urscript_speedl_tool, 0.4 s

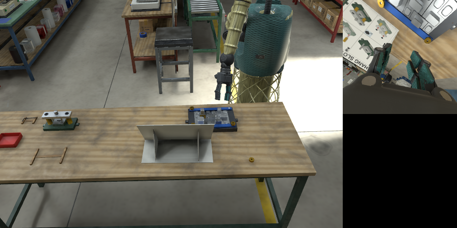R 254 1030 1368, -14 83 -54, 94 28 18, 50. Base. Camera 1276, -3 64 77, 100 5 0

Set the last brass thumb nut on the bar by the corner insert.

speedl(in_tool([-0.223, 0.079, 0.145, -0.09, -0.12, -0.02]), a=5)
rq_move(141)
set_base([0.000, 0.000, 0.000])
